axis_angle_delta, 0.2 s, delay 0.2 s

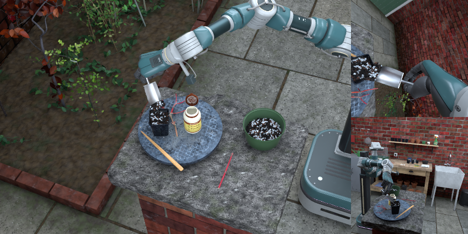R 487 -749 222, -25 -45 -86, 72 -68 14, 5, tips 16 35 124, 25 55 126, 6 56 125, -10 43 56, -22 42 51. Camera 1463 -123 1416, -55 -30 -78, -40 91 -7

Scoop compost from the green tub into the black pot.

position: 1.9 1.5 0.3; rotation: -0.73 0.69 0.00 18.3; gripper: 0.0; thumb: 0.4 1.7 -0.6; index: -0.3 -1.0 -0.4; middle: -0.1 -0.7 -0.4; ring: 0.0 0.0 0.0; little: 0.1 0.0 0.1
